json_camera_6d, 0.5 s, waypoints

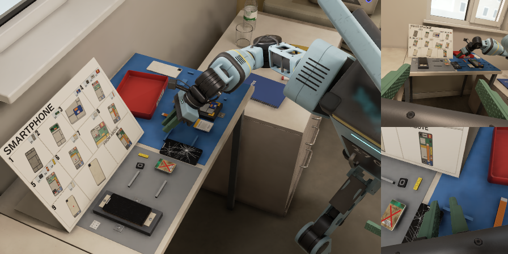R -76 -4 1445, -65 60 47, -15 -70 70, 18. L 346 241 928, -77 -40 50, 64 -48 60, 110. Base. Camera 1081, -1 -71 -71
{"right": {"position": [-0.076, -0.004, 1.445], "rotation": [-0.748, -0.385, -0.540, -0.146, -0.699, 0.700], "gripper": 0.018}, "left": {"position": [0.346, 0.241, 0.928], "rotation": [0.000, -0.784, -0.621, 0.644, -0.475, 0.600], "gripper": 0.110}, "base": [0.000, 0.000, 0.000]}

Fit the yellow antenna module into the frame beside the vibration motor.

{"right": {"position": [-0.139, 0.050, 1.403], "rotation": [-0.716, -0.637, -0.287, 0.328, -0.669, 0.667], "gripper": 0.018}, "left": {"position": [0.346, 0.241, 0.929], "rotation": [0.000, -0.783, -0.622, 0.644, -0.475, 0.599], "gripper": 0.110}, "base": [0.000, 0.000, 0.000]}
